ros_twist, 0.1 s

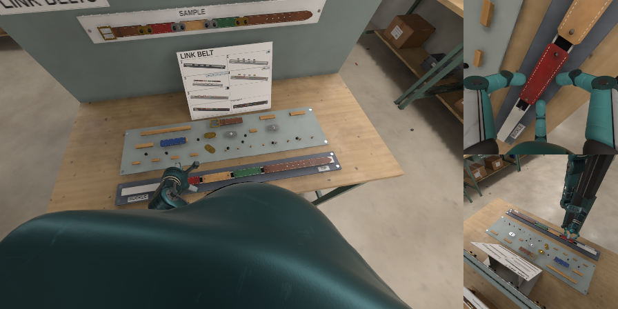R 237 282 26, 21 11 -97, -85 -46 -24, 56, tips 0 -36 141, 31 18 141, -31 18 141. Base. Head 19 62. Camera 90 21 713, 44 15 -89, 33 -95 0

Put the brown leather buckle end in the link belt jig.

twist: {linear: {x: 0.105, y: -0.017, z: 0.064}, angular: {x: 0.09, y: 0.03, z: -0.21}}
gripper: {position: 0.058}
thumb: {thumb_x: 0.000, thumb_y: 0.000, thumb_z: 0.000}
index: {index_x: 0.000, index_y: 0.000, index_z: 0.000}
middle: {middle_x: 0.000, middle_y: 0.000, middle_z: 0.000}
cmd_vel: {linear: {x: 0.000, y: 0.000}, angular: {z: 0.00}}
head: {pan: 0.00, tilt: 0.00}
